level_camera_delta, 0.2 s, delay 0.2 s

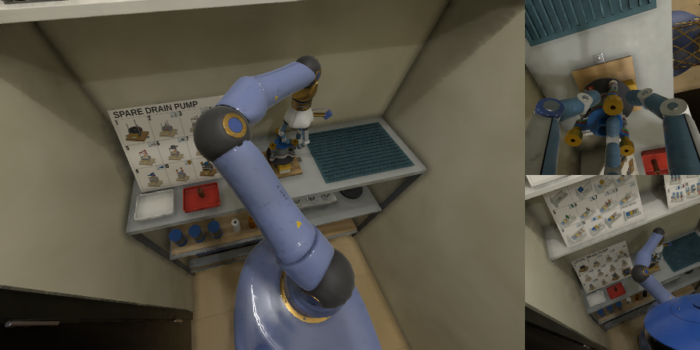R 118 526 525, 2 100 1, -52 2 -85, 35, tips 0 -26 147, 23 13 146, -22 13 146. Base. Head -11 55. Camera 674, 0 82 58, 100 0 0

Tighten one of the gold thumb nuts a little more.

R499478501500495500501t500500500i500500500m500500500 B500500500
